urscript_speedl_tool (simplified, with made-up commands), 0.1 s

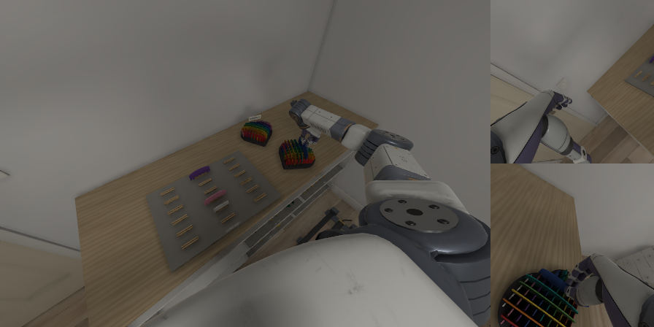R 307 579 620, -9 100 -1, 98 9 16, 0, tips 16 41 124, 22 53 122, 4 52 124, -10 41 67, -21 38 63. L -596 199 -29, 0 100 0, 44 0 -90, 96, tips 15 12 123, 21 -106 124, 4 -106 125, -13 -107 122, -28 -104 102. Base. Head -26 50. Camera 688, 0 77 64, 100 0 0

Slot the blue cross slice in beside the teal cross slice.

right: speedl(in_tool([-0.001, 0.002, 0.016, 0.00, 0.00, 0.00]), a=5)
right: rq_move(255)
right: set_thumb([0.000, 0.000, 0.000])
right: set_index([0.000, 0.000, 0.000])
right: set_middle([0.000, 0.000, 0.000])
right: set_ring([0.000, 0.000, 0.000])
right: set_little([0.000, 0.000, 0.000])
left: speedl(in_tool([0.000, 0.000, 0.000, 0.00, 0.00, 0.00]), a=5)
left: rq_move(0)
left: set_thumb([0.000, 0.000, 0.000])
left: set_index([0.000, 0.000, 0.000])
left: set_middle([0.000, 0.000, 0.000])
left: set_ring([0.000, 0.000, 0.000])
left: set_little([0.000, 0.000, 0.000])
set_base([0.000, 0.000, 0.00])
set_head([0.00, 0.00])
